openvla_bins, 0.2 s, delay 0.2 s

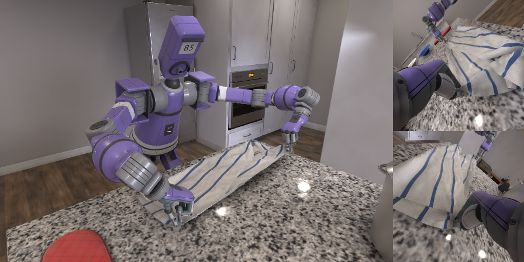R -50 250 659, 4 95 31, 82 -21 54, 0, tips 15 40 125, 16 53 126, 7 44 69, -10 40 61. L 381 69 974, 8 96 26, 79 -22 57, 0, tips 15 -39 125, 16 -53 126, 6 -45 63, -10 -43 56. Camera 476, -2 -94 -34

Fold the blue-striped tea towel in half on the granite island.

128 121 126 128 128 128 0 128 128 128 128 128 128 128 128 127 128 129 127 128 128 128 128 128 128 0 128 128 128 128 128 128 128 128 128 128 128 128
